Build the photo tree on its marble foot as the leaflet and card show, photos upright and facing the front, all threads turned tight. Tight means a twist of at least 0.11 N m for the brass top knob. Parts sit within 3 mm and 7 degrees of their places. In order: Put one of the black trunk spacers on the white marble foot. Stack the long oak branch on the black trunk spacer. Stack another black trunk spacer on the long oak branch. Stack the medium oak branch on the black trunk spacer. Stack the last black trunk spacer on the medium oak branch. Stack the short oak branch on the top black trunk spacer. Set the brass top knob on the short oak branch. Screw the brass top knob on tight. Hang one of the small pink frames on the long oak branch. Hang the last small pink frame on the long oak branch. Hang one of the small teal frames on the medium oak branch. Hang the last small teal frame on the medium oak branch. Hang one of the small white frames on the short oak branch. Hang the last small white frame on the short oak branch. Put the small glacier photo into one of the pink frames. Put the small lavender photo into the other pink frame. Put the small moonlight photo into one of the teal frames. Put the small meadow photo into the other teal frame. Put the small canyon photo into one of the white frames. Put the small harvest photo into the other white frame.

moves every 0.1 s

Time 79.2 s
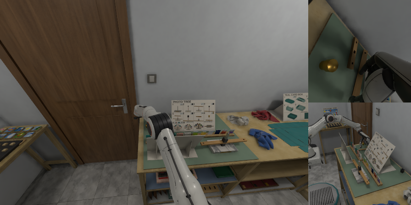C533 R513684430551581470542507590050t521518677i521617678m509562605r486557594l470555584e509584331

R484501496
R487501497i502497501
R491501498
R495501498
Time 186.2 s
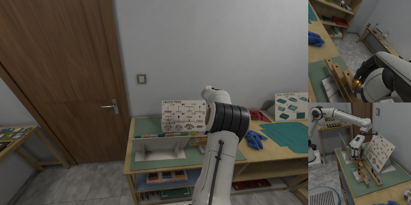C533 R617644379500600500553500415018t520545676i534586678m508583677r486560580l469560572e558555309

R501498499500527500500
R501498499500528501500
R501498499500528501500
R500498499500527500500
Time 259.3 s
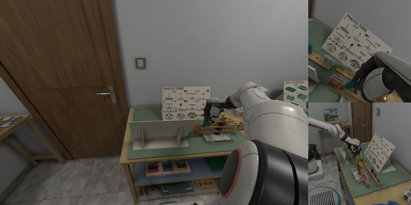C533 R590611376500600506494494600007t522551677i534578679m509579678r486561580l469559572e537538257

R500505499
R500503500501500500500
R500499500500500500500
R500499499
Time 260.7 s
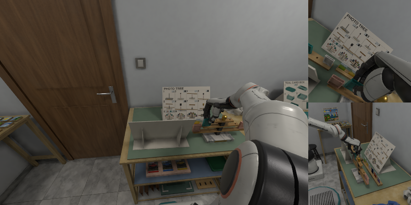C533 R590611376500600506494494600012t521548677i535581679m509582678r486561580l469559572e537538257

R500488499t500494500i500508500m500506500r500499502l500499502
R500486499t500493500i499510500m500508500r500500505l501496504
R500491500t500496500r500498505l501498507
R500497500i499503500r500497509l501499504
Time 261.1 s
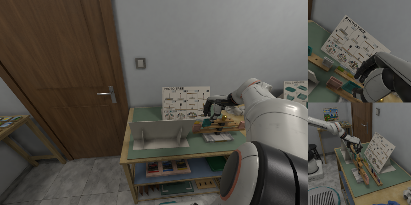C533 R590607376500600506494494600027t521542677i534590679m509590678r486559585l469556578e537538257

Rl500500503
Rr500499507l500500502
R498498500r500500503l500500502
R489494503r500500502l501500502
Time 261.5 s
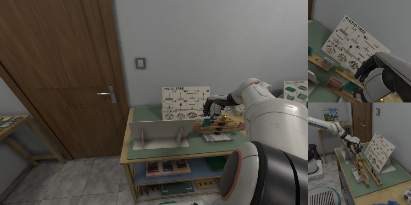C533 R590606377499600506494494600027t521542677i533590679m509590678r486557593l469556581e537538257

R478489506r500500501l501500502
R465487509l501500502
R456487512l500500503
R452489514499499500500
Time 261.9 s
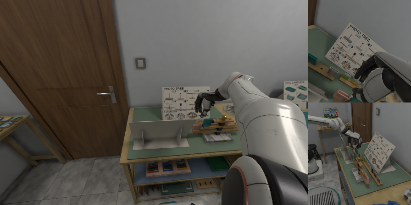C533 R573601381500600506494494600027t521542677i533590679m509590678r486557594l470556584e535538253

R450490514
R452494514499499500500
R454499513499499500500
R455510513499499501500
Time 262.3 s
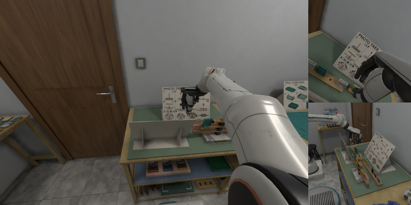C533 R552600387501600503493497600027t521542677i533590679m509590678r486557594l469556584e537538252

R456521513499499501500
R457528512
R459529511500499501500
R462529510500499501500
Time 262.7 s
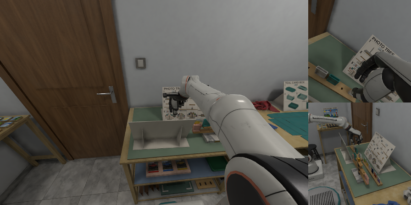C533 R533612392501600501492499600027t521542677i533590679m509590678r486557594l469556584e539538256

R464529510500499501500
R471528508500499501500
R478527505
R487524502
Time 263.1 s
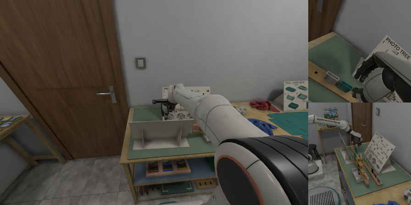C533 R521624395501600500491500600027t521542677i533590679m509590678r486557594l469556584e539538262

R494519500
R498510500
R500503499
hold
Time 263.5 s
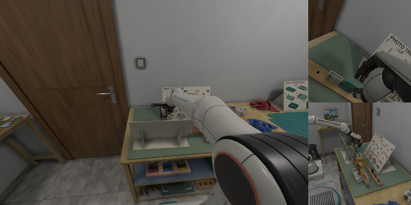C533 R520628395500600501491499600027t521542677i533590679m509590678r486557594l469556584e539538263

hold
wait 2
R501499500
R502499499
hold
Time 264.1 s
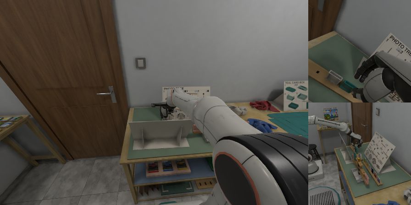C533 R520628395500600501491499600027t521542677i533590679m509590678r486557594l469556584e539538263

hold
R500499500
hold
R499503500
R497510499499499500500
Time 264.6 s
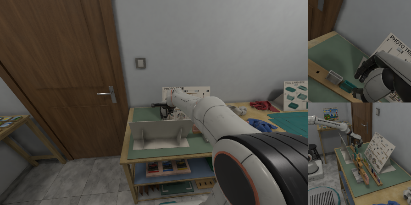C533 R520629395500600500490500600027t521542677i533590679m509590678r486557594l469556584e539538264

R495514499
R495515499
R496514499t500507500i500493500m500494500
R497511499
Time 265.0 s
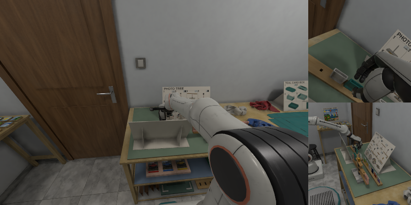C533 R518636395500600499490501599020t521546677i533587679m509587678r486557594l469556584e538538266

R498506499t500507499i500493499m500494499
Rt500506499i500493499m500494499
Rt500505500i500494500m500494500
Rt500499500i500495500
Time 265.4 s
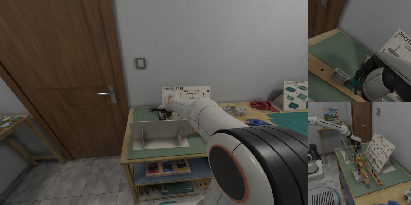C533 R517637395500600500490500599009t521550677i534580679m509581678r486557594l469556584e538538267

Rt501504498i500499499m500500499
Rt501512496i499497498m499498498r500500497l501500497
Rt502519494i499495497m499495497r500500496
Ri498493497m499493497r500500496l501501496
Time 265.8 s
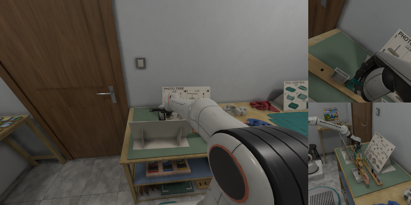C533 R517637395500600500490500599007t521552676i534580678m508581678r486557591l470556582e538538267

Rt502516495i498491497m500492496r500500496l501501496
R501493500r500500496
R502482500r500500496l500501497
R509471502r499501496l500501497
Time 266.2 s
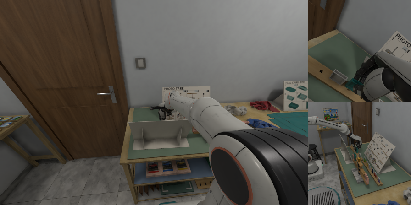C533 R518634395500600500490500599007t521552676i533580678m509581677r486557586l470557578e538538265

R519465505
R529465508m499493497r500501496l500501497
R536464510
R539465511500500499500r500501497l500501497
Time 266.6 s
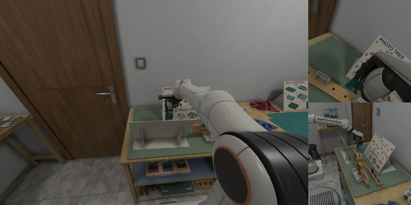C533 R531616399500600500490500599007t521552676i533580678m509581677r486558582l469559574e539538264

R540466511
R541466511r499502498
R541467510
R544469508
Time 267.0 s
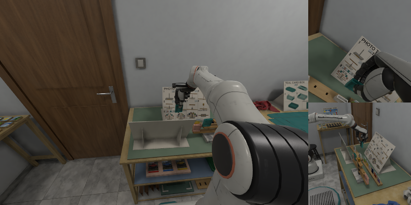C533 R549601404500600500489500599007t521552676i533580678m508581677r486560580l469559572e541538269

R547475504501500499500
R550482499
R552490494
R554496490
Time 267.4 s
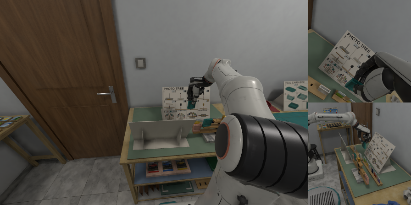C533 R572595404501600501489499599007t521552676i533580678m508581677r486560580l469559572e544539274

R553499488
R552499488
R552500488500500499500
R552499488
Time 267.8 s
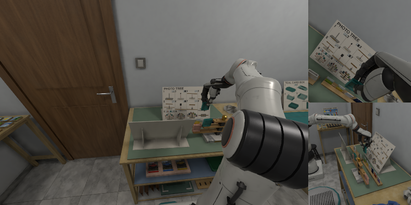C533 R595595399501600502489498599007t521552676i533580678m508581677r486560580l469559572e549540277

R552499487500500499500
R552500488
R552500488500500499500
R552500488
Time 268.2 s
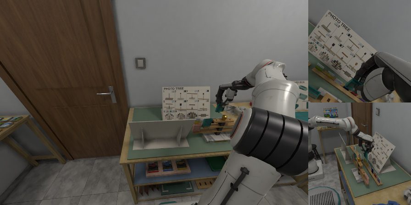C533 R619595394502600502488498599007t521552676i533580678m508581677r486560580l469559572e558543282

R553499488
R550501487
R547504486501500499500
R534509485
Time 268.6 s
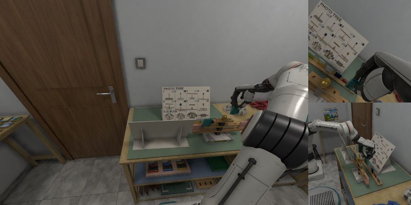C533 R640596389502600503488497599007t521552676i533580678m508581677r486560580l469559572e570548287

R518516485
R507521487
R500520493
R498515496t501516495r500502499
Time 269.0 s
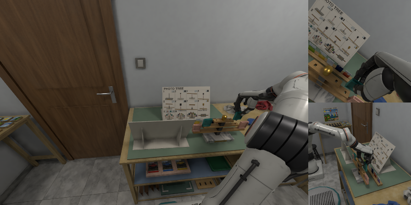C533 R644605385502600503488497599007t521552676i533580678m508581677r486560580l469559572e572548286

R498506498
hold
hold
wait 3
R498499499
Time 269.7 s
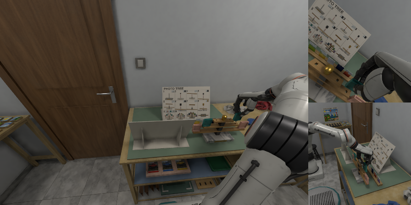C533 R644606384502600503488497599007t521552676i533580678m508581677r486561579l469559572e571548285

hold
R498499500
hold
hold
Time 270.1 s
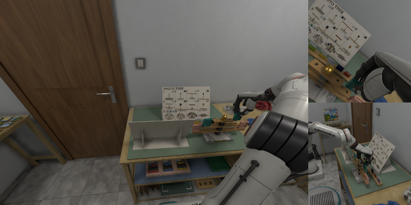C533 R643606385503600503488497599007t521552676i533580678m508581677r486561579l469559572e571548285

hold
R499500497499501501500
R499501495499502501500
R500501494499503501500
R500501495498503501500
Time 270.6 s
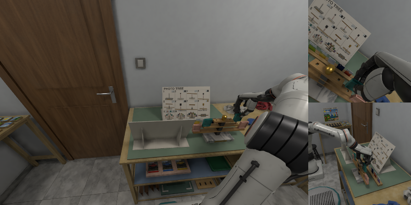C533 R643607383501600502491498600007t521552676i533580678m508581677r486561579l469559572e570547285

R499503496
R499505498
R499505498
R499505499
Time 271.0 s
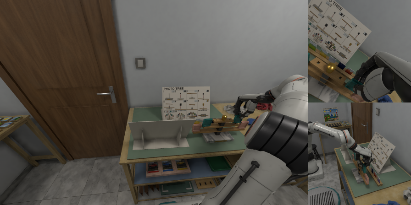C533 R643609382501600500493500600007t521552676i533580678m508581677r486561579l469559572e570547284

R499504499
R499505499
R499499499
hold
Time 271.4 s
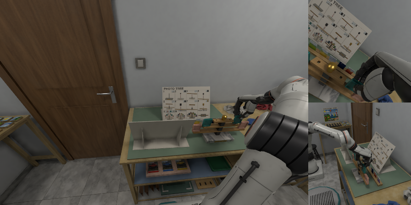C533 R643609382501600500493500600007t521552676i533580678m508581677r486561579l469559572e570547284

hold
hold
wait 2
R500499500501500500500
R500497499503500501500
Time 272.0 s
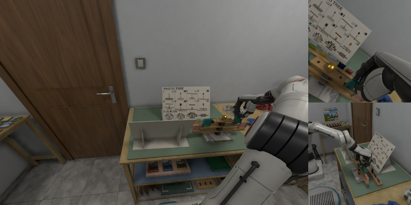C533 R643609382500600501493499600007t521552676i533580678m508581677r486561579l469559572e570547284

R500497498504500501500
R500497499
R499499500
R499502500
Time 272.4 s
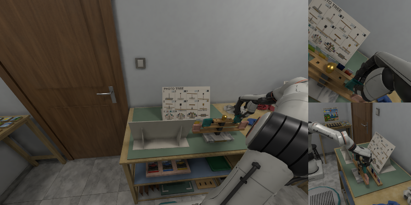C533 R644609382500600504493496600007t521552676i533580678m508581677r486561579l469559572e570547283

R499504499
R499505499
R499505499
R499504500
